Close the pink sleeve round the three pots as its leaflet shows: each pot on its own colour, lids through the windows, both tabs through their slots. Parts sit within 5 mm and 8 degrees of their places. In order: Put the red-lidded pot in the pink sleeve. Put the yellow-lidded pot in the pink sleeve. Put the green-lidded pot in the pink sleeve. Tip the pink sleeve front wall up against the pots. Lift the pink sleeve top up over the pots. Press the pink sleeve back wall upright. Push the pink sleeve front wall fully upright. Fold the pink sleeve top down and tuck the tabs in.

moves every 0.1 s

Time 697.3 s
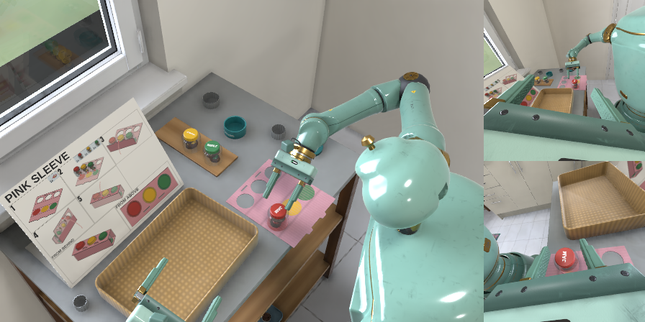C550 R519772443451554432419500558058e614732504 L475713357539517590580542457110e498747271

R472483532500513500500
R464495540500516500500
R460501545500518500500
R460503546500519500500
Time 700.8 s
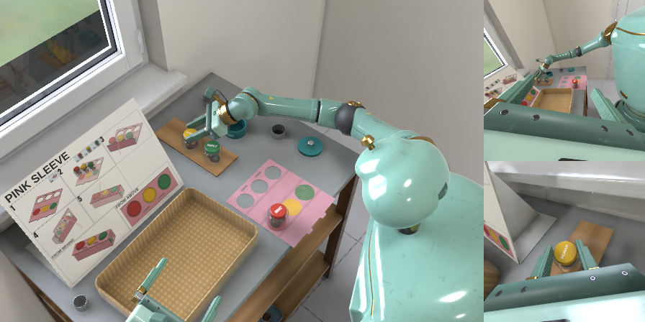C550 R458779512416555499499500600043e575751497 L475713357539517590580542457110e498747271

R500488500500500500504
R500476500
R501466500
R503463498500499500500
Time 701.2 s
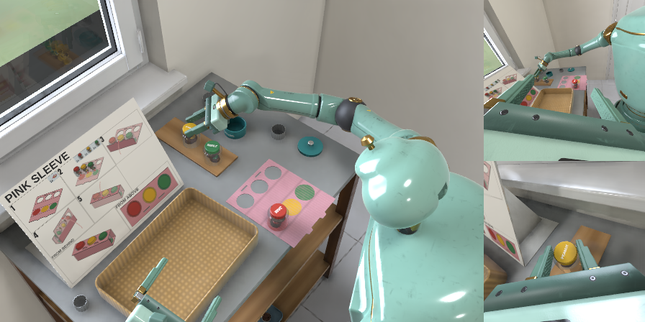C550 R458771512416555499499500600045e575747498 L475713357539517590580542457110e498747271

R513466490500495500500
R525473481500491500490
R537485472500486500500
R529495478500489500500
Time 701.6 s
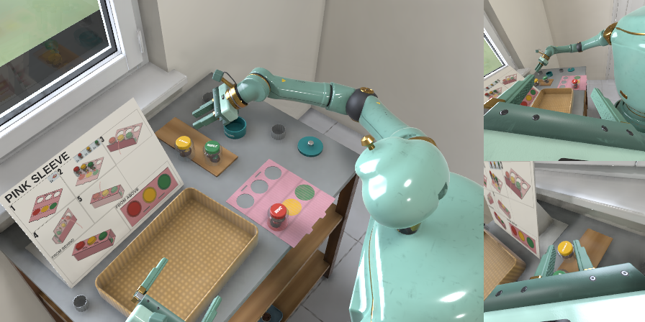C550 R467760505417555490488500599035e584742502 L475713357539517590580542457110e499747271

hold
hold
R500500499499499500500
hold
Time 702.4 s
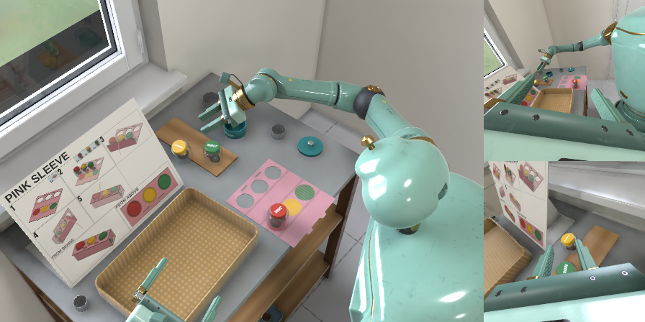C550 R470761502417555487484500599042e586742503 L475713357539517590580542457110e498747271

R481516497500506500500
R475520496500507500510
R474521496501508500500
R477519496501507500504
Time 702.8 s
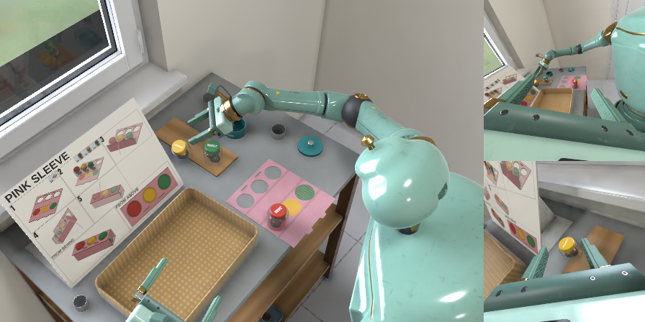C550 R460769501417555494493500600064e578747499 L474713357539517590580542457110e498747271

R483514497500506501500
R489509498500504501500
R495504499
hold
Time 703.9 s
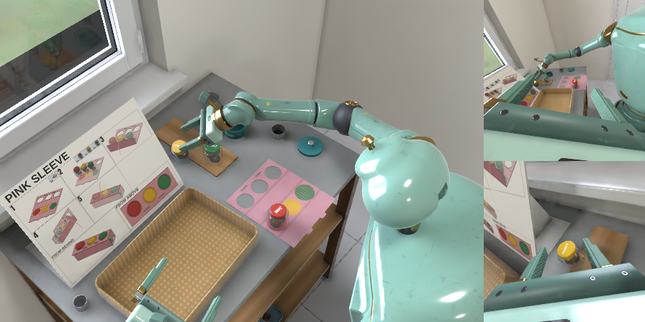C550 R455773500416554499499500600068e573750496 L475713357539517590580542457110e498747271

hold
R495507499500500500494
R489514499
R489517499
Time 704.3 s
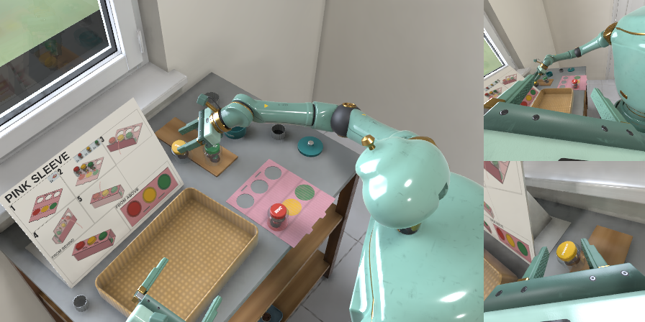C550 R452776500416554499499500600062e571751495 L475713357539517590580542457110e499747271

R494514499
R498508500
R500503500
hold
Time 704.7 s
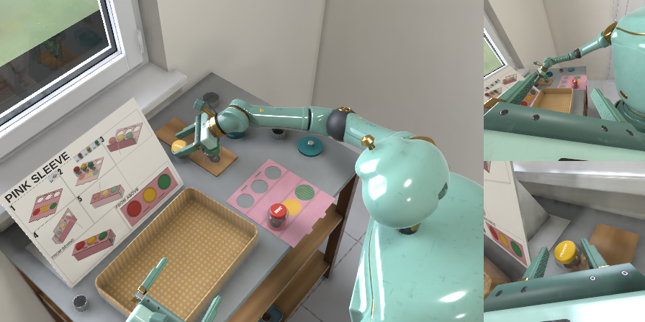C550 R451780500416554499499500600062e569753493 L475713357539517590580542457110e498747271

R501499500500500500474
R501499500
hold
hold
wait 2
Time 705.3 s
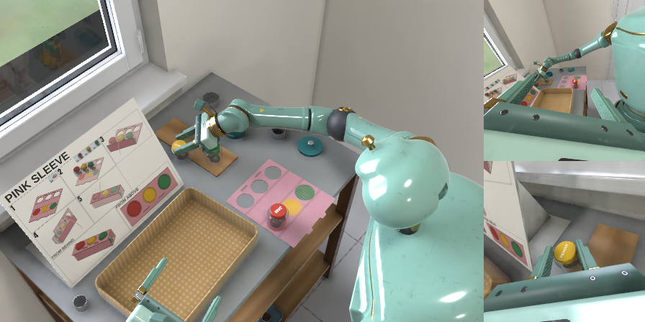C550 R451780500416554499499500600044e569753493 L475713357539517590580542457110e499747271

R501489499
R504478496500499500500
R516475485500494500500
R530482472500488500500
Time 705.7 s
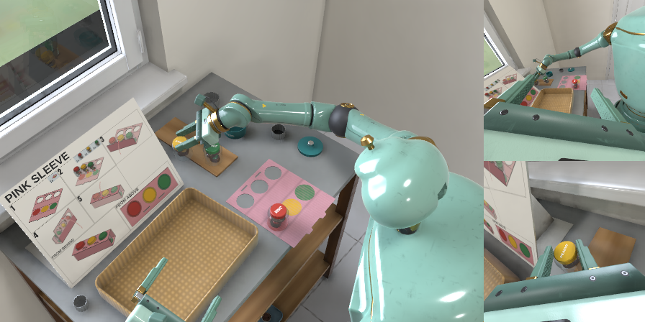C550 R453773497416554496496500600044e571750496 L474713357539517590580542457110e498747271

R539491464500485500500
R543497461500483500500
R547500463499482500500
R550501466499481500500
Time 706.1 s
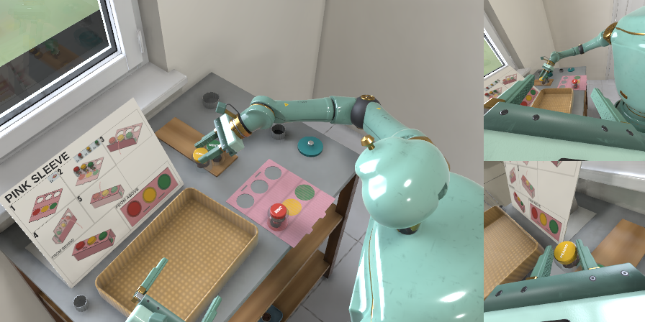C550 R470771482419554478474499596044e587748501 L474713357539517590580542457110e498747271

R552502469499481500500
R552502472499482500500
R554502475499482499500
R555502477500482499500
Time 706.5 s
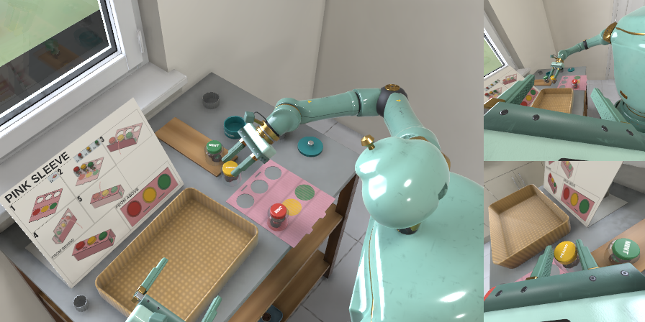C550 R492772471427555459451500587044e604741504 L475713357539517590580542457110e498747271

R556502478500482500500
R556503479499482500500
R556503480499482500500
R555503481499482500500
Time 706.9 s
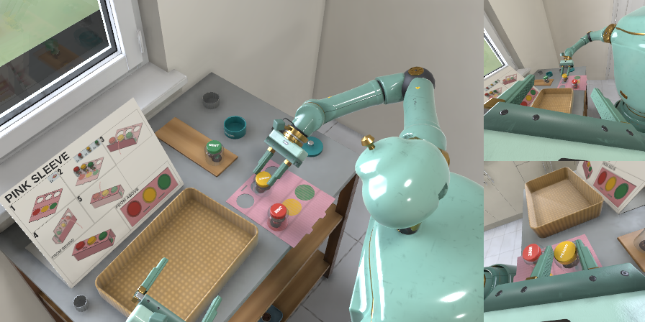C550 R515774462440555442431500572044e617725505 L475713357539517590580542457110e498747271

R549502483499484500500
R541501486499487500500
R529501490500490500500
R518500494500494500500
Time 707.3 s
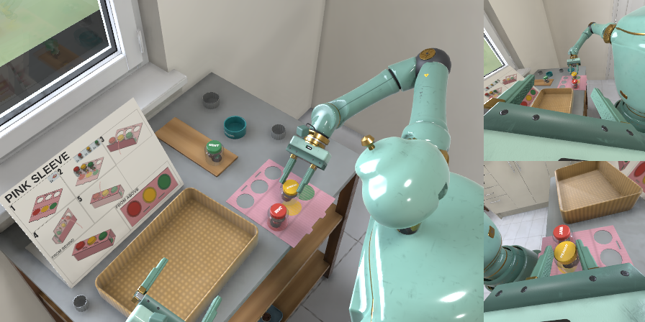C550 R531775456451555432418500558044e621710503 L475713357539517590580542457110e498747271

R509500498
R503500500500499500500
hold
hold
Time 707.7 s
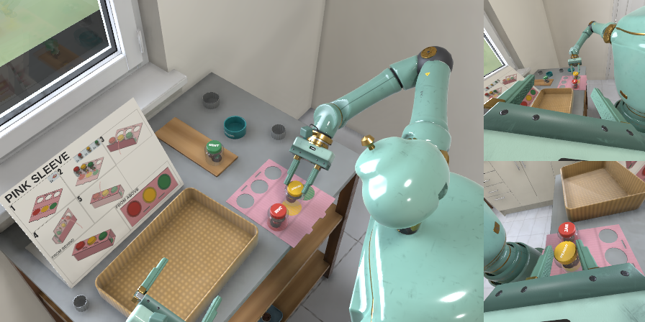C550 R534775455453555430417500556044e621709503 L475713357539517590580542457110e498747271

R498506497
R495513495
R495515497
R498512499
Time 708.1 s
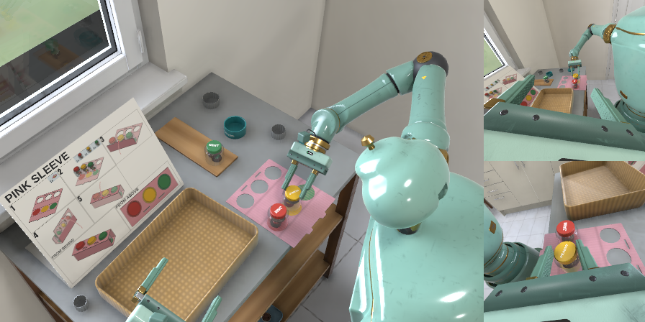C550 R532779454453554430417500556044e620714504 L474713357539517590580542457110e498747271

R501507500
R501505499500500500514
R501505499
hold
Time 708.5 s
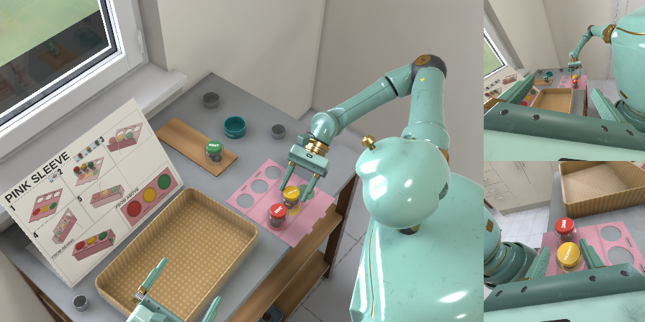C550 R532782454453554430417500556058e620717504 L475713357539517590580542457110e499747271

hold
hold
hold
hold
R499499503
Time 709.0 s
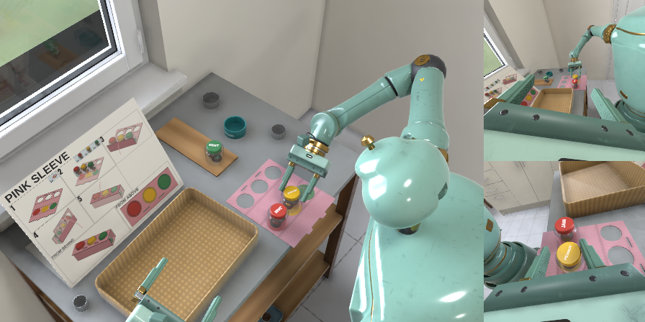C550 R532782454453554430417500556058e620716504 L475713357539517590580542457110e498747271

R499499505500500500478
R499499504
hold
hold
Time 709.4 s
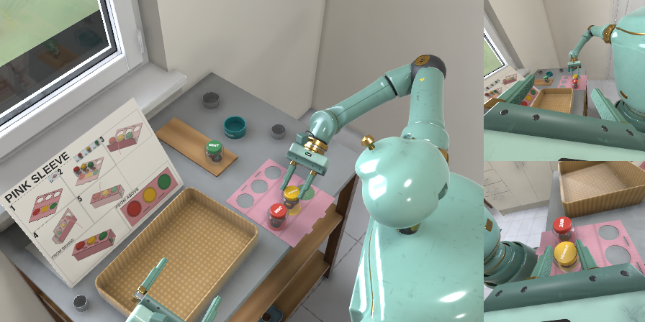C550 R531781455453554430417500556044e620716504 L475713357539517590580542457110e498747271

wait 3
R500497500
R500495500
hold
hold
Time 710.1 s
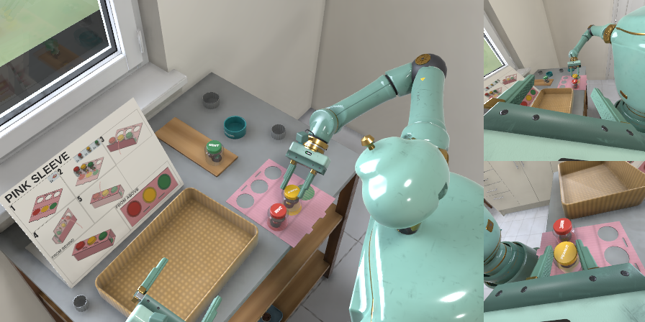C550 R531780455453554430417500556044e620716504 L475713357539517590580542457110e498747271

hold
R502501495
R503502492
R502502494
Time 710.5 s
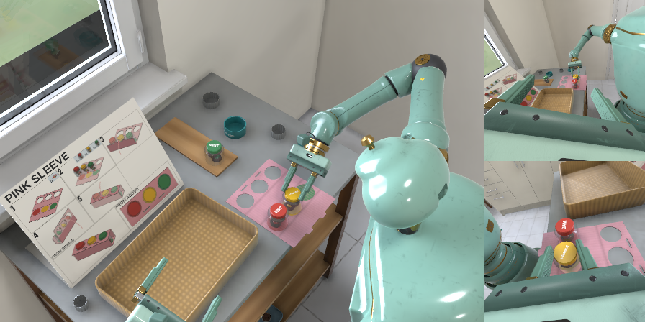C550 R532781453453554430417500556044e620716504 L475713357539517590580542457110e498747271

R501502498500500500514
hold
hold
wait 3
R501488499
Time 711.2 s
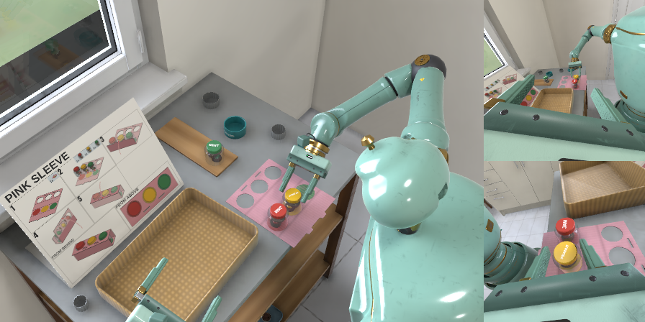C550 R532781453453554430417500556058e620716504 L475713357539517590580542457110e498747271

R499476501
R491470508500503500500
R481473516500505500503
R470484527500509500500
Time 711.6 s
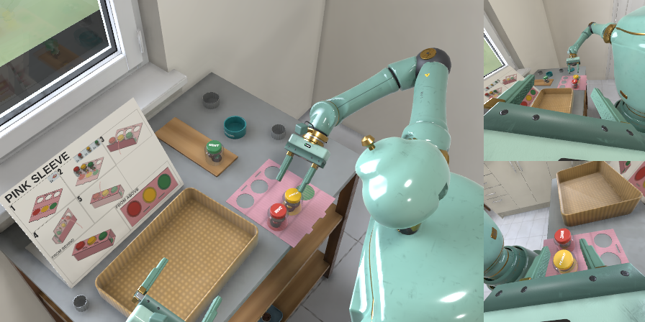C550 R528771456451555432419500559061e620711503 L475713357539517590580542457110e499747271

R461496535500511500500
R457503539500513500500
R455504540501514500504e484550501
R455503540501514500500e477542500
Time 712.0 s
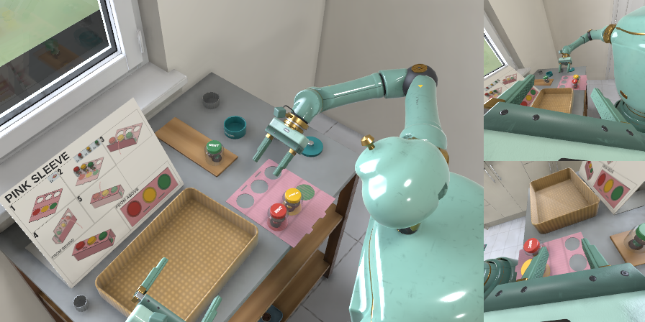C550 R512770472440555441430500572065e616727505 L475713357539517590580542457110e498747271

R455503539501514500500e472535499
R456504539501513500500
R457504539501513500503
R460503536501513500500
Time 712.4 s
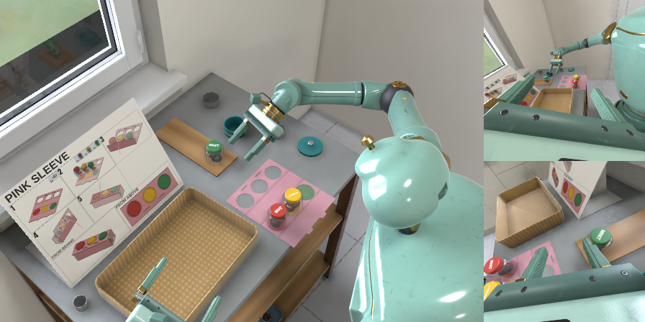C550 R494772489431555453444501583068e603741504 L475713357539517590580542457110e498747271

R465502531501511500500
R476502522501508500500
R486501514501505501500
R491501509501504501500
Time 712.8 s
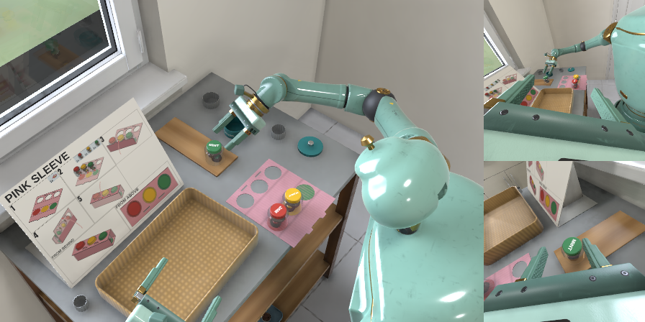C550 R483772499426555462454501589068e594745503 L474713357539517590580542457110e498747271

R492500507501503500500
R495500504500502500500
R498500501
hold
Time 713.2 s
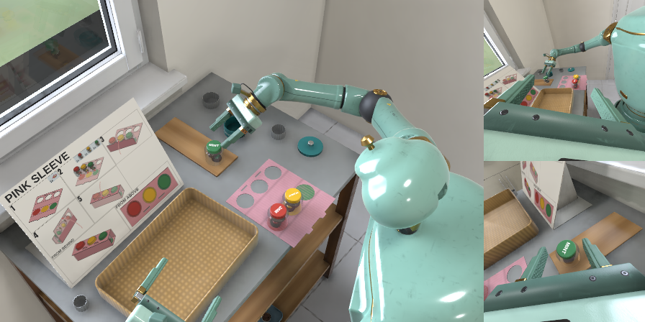C550 R480773501425555464457500590068e592745502 L474713357539517590580542457110e498747271

hold
R494506496500500500495
R488512493
R489516493
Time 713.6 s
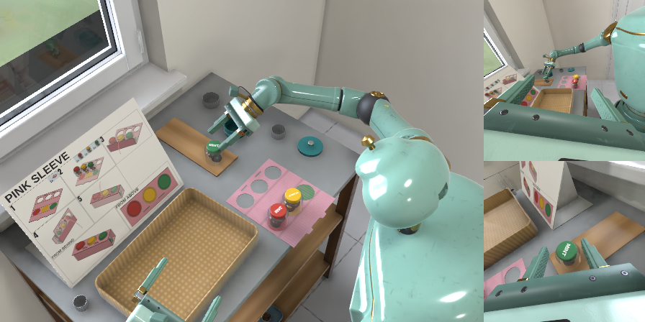C550 R478775499425555464457501590063e589747501 L475713357539517590580542457110e499747271

R494514496
R498509498
hold
hold
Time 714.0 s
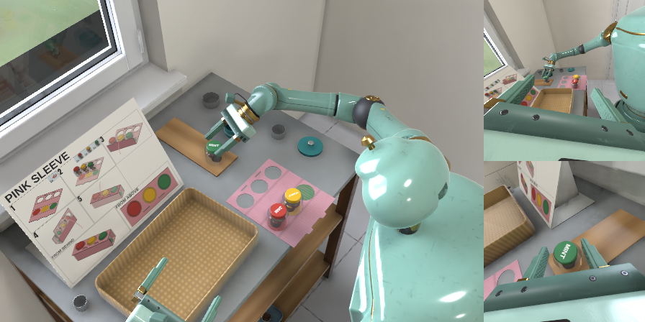C550 R476780498425555464457500590063e588749500 L475713357539517590580542457110e498747271

R501499500501500500473
hold
R500499500500500500500
hold
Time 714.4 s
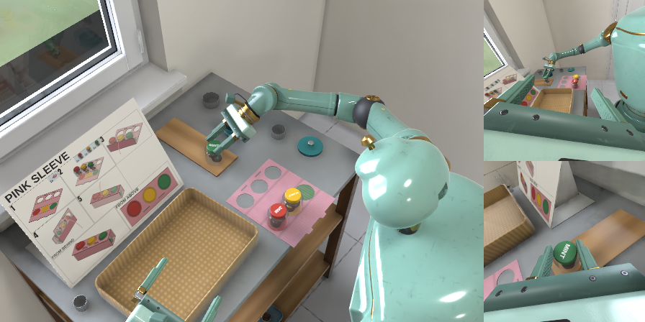C550 R476780498425555464457500590044e588749500 L475713357539517590580542457110e498747271

hold
hold
R503487499500500500504 L504502505499500500497
R508476497500498500500 L508505510498499499494
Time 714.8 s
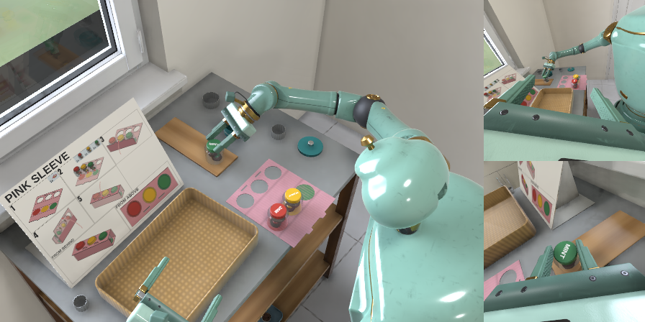C550 R477776498425555464457500590043e588748501 L475714359539518590581541457104e498747271

R524478490500494500500 L510506512498499499500
R541489481500491500500 L510507513498498499493
R551497477499489500500 L514511520496498498500
R554501476499487500500 L520515527495497498490
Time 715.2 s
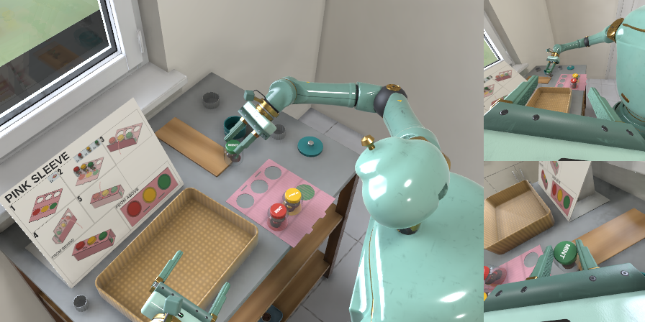C550 R491772492429556457448500585043e601742504 L479717364537520591582538458097e499749272

R554502476499487500500 L525519535494497498500
R555502476499487500500 L528522540493496497490
R555502476499487500500 L529523542492496496500
R555503476499487500500 L530523542492496496489
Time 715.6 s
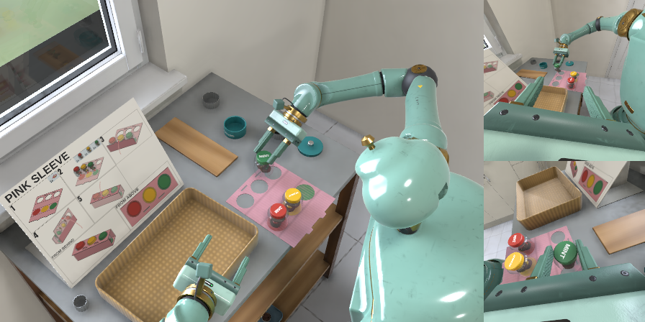C550 R515774480439555443432500573043e617725505 L492728383533529590586528459066e497753278

R554502476500487500500 L530523542492496497500
R553502477500487500500 L530523542492495497490
R547501480499489500500 L529523542492495497500e490509535
R540501484499491500500 L529524542492495497490e490510539
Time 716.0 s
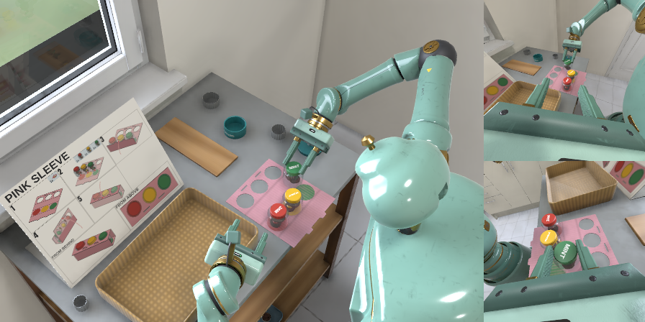C550 R535775471449555434421500562043e621703502 L504738401529538588590520462046e492756290

R528500489500493500500 L530524542492496497500
R517500492 L529524542492496497490
R512500495500497500500 L529523542492495497500
R511500496499497500500 L529523542492495497490
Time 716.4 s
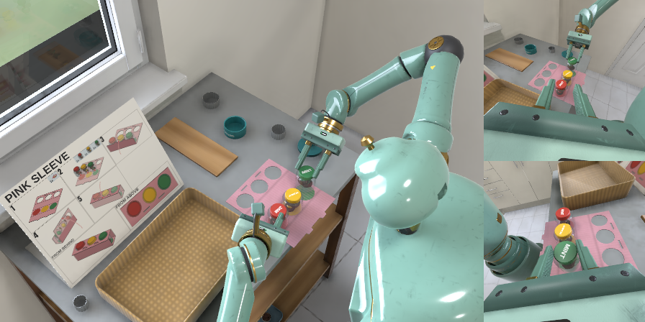C550 R543775468453555431418500557043e624698500 L516748419526546585593511465026e489759308

R507500497 L529523542492495497500
R503500499 L529524542492495497489
L528525542492496497500
L527527542493496497492
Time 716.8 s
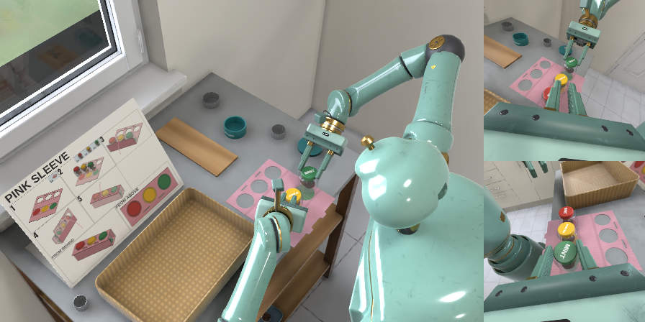C550 R544775468454555431417500556043e624698500 L528758437524554581595503470004e492761329

L522531539495497498500
L517533535496498499495
L510529527
L506522518
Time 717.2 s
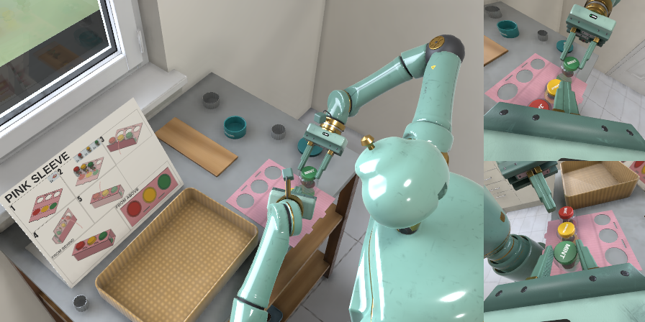C550 R544775468454555431417500556043e624698500 L534769449523557579596500472000e499765343

L502512508
L501504502
hold
hold
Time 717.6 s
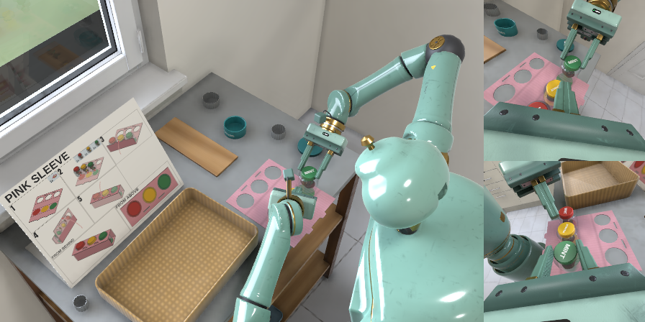C550 R544775468454555431417500556043e624698500 L535773451523557579596500472000e501766344

R498507496
R495513493
R496515495
R499512498
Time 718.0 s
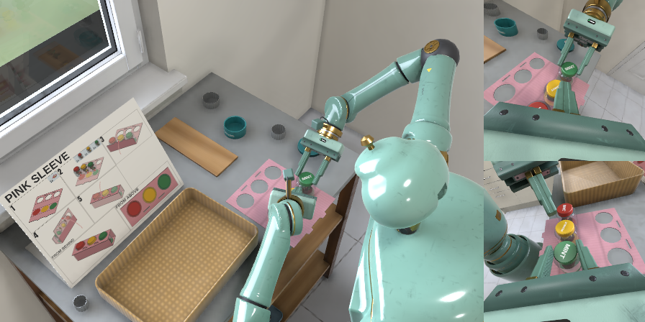C550 R542780466454555430417500556043e623702501 L534773451523558579596500472000e501766344

R500508499
R500504499501500500515
hold
hold
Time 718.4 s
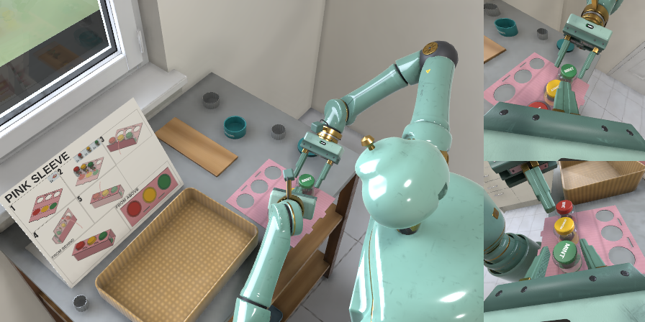C550 R542782466454555431417500556058e622704502 L535773451523558579596500472000e501766344

hold
R501499500
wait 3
R501487499 L500507505500499500500
R505477497500500500496 L500514510500498500500
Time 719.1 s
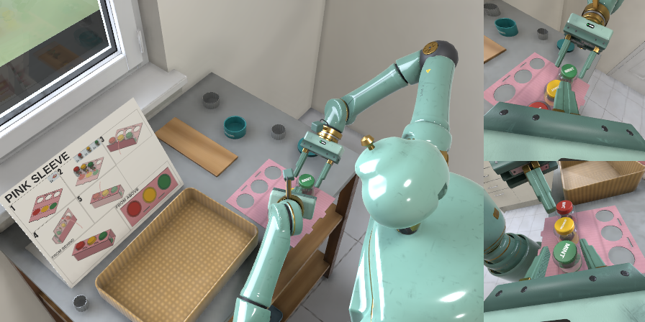C550 R542782466454555431417500556058e623702501 L534773451523558579596500472000e501766344

R520480488 L500517509
R535492477500501500471 L501515506501499500500
R541504472500505500500 L500512503
R538514472501507499482 L500509501
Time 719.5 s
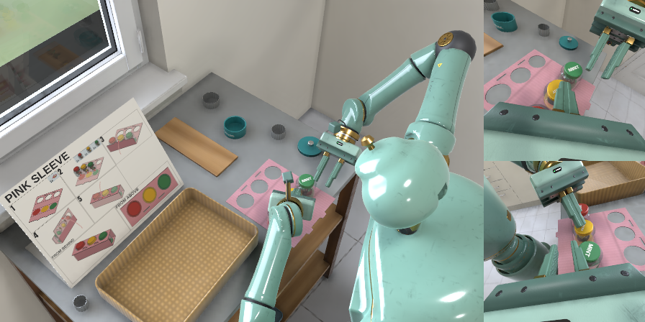C550 R554776458451556433419500558026e629691495 L534780455521557580597500474000e504769345

R528527479501506499500 L500510500
R516537487501504499494 L500513499
R507537495500502499500 L499514500
R502527499
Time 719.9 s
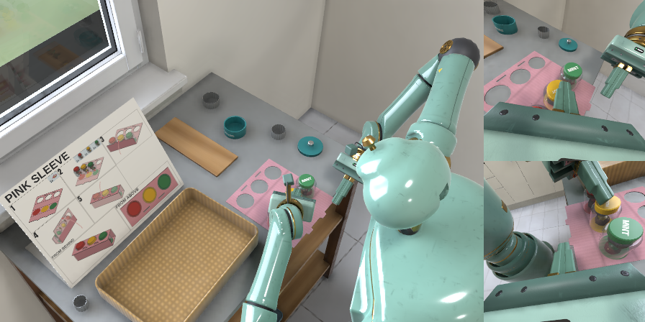C550 R562789452447557437423499564000e631699497 L535780455521554581597501474000e505771344

R500514501
R500505501
R500501501
hold
hold
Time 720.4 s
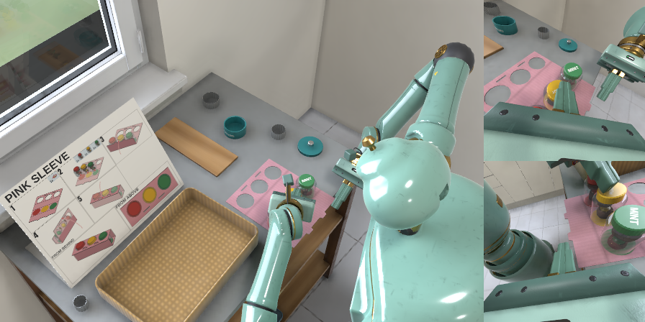C550 R563793452448557437423500564000e630702498 L535780455521554581597501474000e505771344

hold
R499500501
R498500502
hold
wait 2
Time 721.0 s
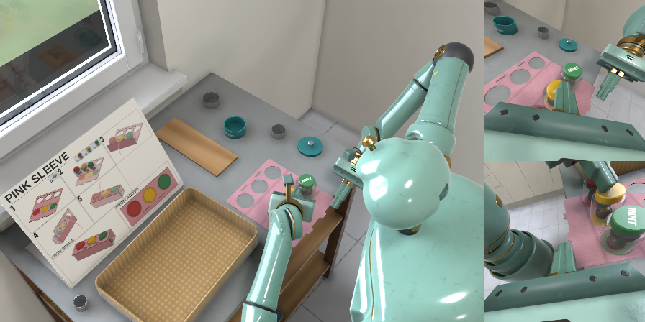C550 R562793452448557437423500564000e630702498 L535780455521554581597501474000e505771344

R499505502
R498510503
R497509503
R497504503
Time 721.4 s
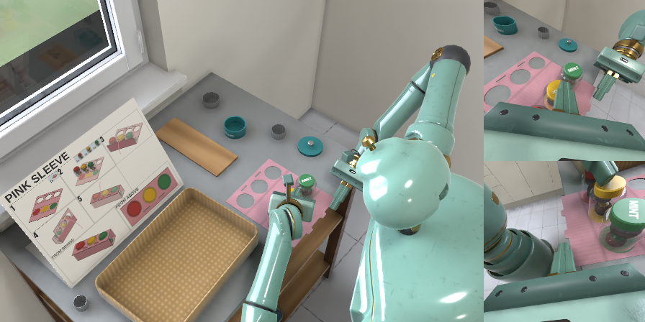C550 R561796453448557437423500564000e629705499 L535780455521554581597501474000e505771344

R496501503
R496501503
R497500503
hold
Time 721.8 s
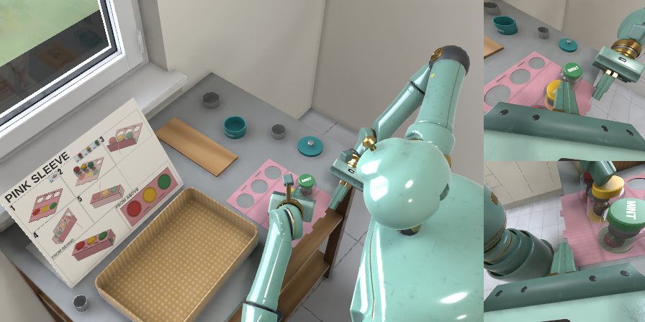C550 R561796453448557437423500564000e629706500 L535780455521554581597501474000e505771344

R497498502
R497495503
R497493503
R496491503
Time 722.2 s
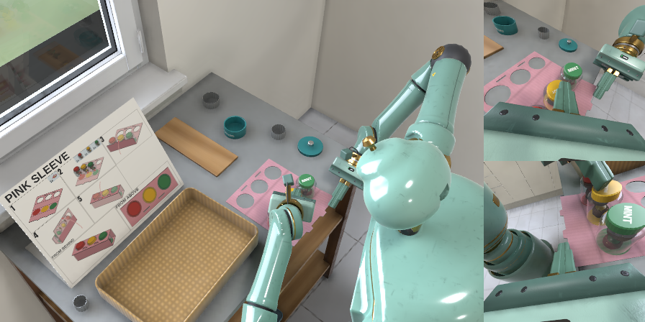C550 R561794454448557437423500563000e629704499 L535780455521554581597501474000e505771344

R495489504
R494488505
R493489506
R491489507
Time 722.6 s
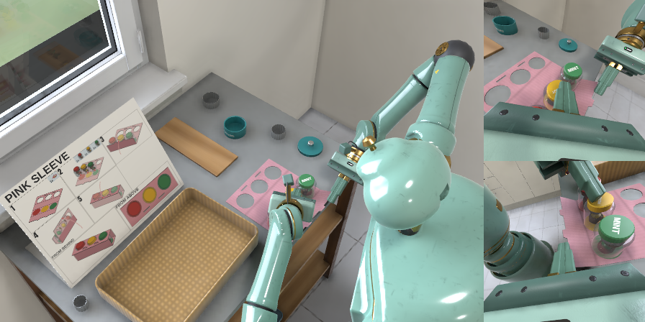C550 R559789455448557437423500563000e630700498 L535780455521554581597501474000e505771344

R490490509
R488491510
R487493511
R487495511
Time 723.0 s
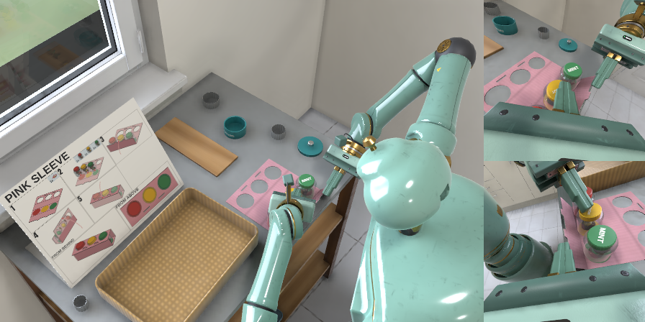C550 R556785458448557436423501563000e629698497 L535780455521554581597501474000e505771344

R487498511
R488499510 L499514500
R490500508
R493500506
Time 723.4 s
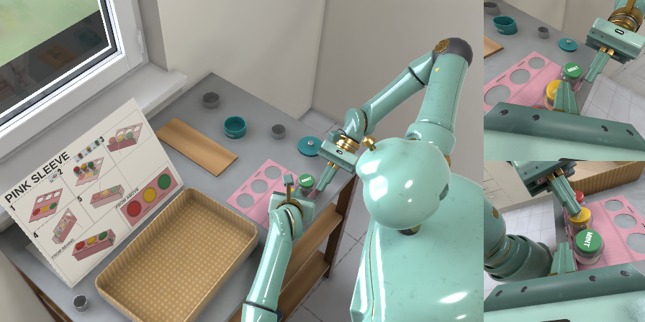C550 R552784461448557437423500564000e628699498 L535780455521554581597501474000e505771344

R496501504
hold
hold
R501490501
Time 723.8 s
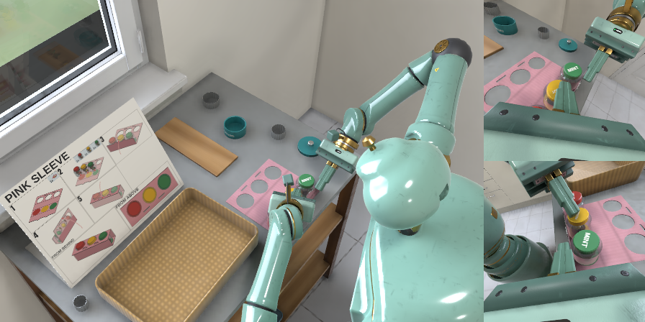C550 R551784461448557437423500564000e628699498 L535780455521554581597501474000e505771344

R502479501500501500518
R495474508
R484478517500500500537
R471487526
